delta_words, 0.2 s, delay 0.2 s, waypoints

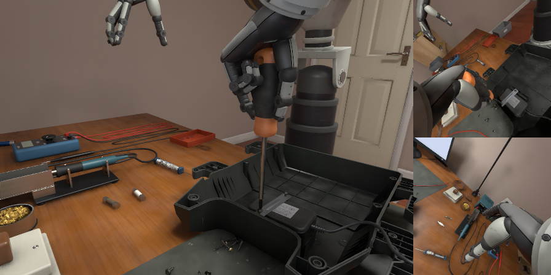R -127 -26 537, 0 100 0, -77 0 -63, 81, tips 13 -10 103, 18 89 104, 3 90 105, -11 90 102, -24 88 86. L 73 62 304, 15 99 1, 56 -8 -83, 20, tips 12 -24 104, 20 -55 105, 6 -57 104, -9 -36 47, -18 -35 43. Camera 254, 0 30 95, 100 -1 0

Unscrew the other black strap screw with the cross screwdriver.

R down 1 tipaway 0 L right 5 down 15 tipaway 0 close 15t501480493i499507497m499508497r500500500l501501500
